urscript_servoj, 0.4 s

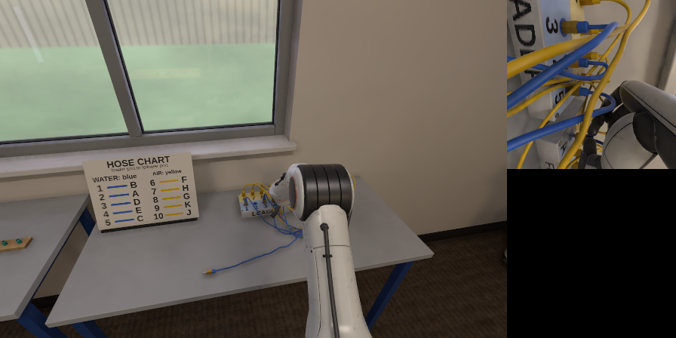R joints 8 43 91 -130 31 65, 824 -240 77, 20 -78 -59, 97 23 3, 0, tips 25 51 156, 27 78 157, 9 64 89, -15 61 79, -31 59 72. Torso joints 469. Base. Camera 30 140 775, 82 -15 -56, -18 -98 0
servoj([0.1384, 0.7582, 1.5940, -2.2768, 0.5443, 1.1330])
rq_move(255)
set_thumb([0.025, 0.051, 0.156])
set_index([0.027, 0.078, 0.157])
set_middle([0.009, 0.064, 0.089])
set_ring([-0.015, 0.061, 0.079])
set_little([-0.031, 0.059, 0.072])
set_torso([0.469])
set_base([0.000, 0.000, 0.0000])

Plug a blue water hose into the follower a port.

servoj([0.1337, 0.7774, 1.5983, -2.3271, 0.5743, 1.1695])
set_thumb([0.029, 0.074, 0.142])
set_index([0.030, 0.059, 0.145])
set_ring([-0.014, 0.061, 0.080])
set_little([-0.030, 0.059, 0.073])
set_base([0.000, 0.000, -0.0001])
